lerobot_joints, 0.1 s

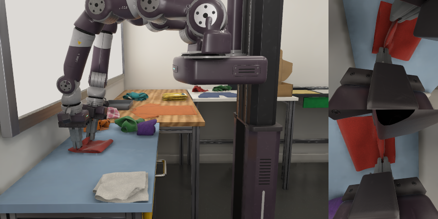R joints -15 75 -7 102 -86 -8 17, 478 -50 827, 14 18 -97, 99 -10 13, 5. L joints -15 74 3 79 20 24 -99, 501 43 828, -2 -14 -99, -100 10 1, 2. Torso joints 815. Base. Camera 183 993 1136, 0 -98 -19, -100 0 -1
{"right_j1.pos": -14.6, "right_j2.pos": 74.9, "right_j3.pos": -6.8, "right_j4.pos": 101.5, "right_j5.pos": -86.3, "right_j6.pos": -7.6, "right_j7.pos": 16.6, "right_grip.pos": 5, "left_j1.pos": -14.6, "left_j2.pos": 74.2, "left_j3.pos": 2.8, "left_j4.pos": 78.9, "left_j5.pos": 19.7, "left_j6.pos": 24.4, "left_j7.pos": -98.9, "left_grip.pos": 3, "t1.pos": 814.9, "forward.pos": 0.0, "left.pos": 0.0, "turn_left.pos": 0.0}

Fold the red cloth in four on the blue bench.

{"right_j1.pos": -14.5, "right_j2.pos": 76.1, "right_j3.pos": -7.8, "right_j4.pos": 100.8, "right_j5.pos": -89.6, "right_j6.pos": -7.6, "right_j7.pos": 19.8, "right_grip.pos": 5, "left_j1.pos": -14.6, "left_j2.pos": 75.3, "left_j3.pos": 2.4, "left_j4.pos": 77.5, "left_j5.pos": 19.3, "left_j6.pos": 24.8, "left_j7.pos": -98.4, "left_grip.pos": 0, "t1.pos": 814.9, "forward.pos": 0.1, "left.pos": -0.1, "turn_left.pos": 0.0}
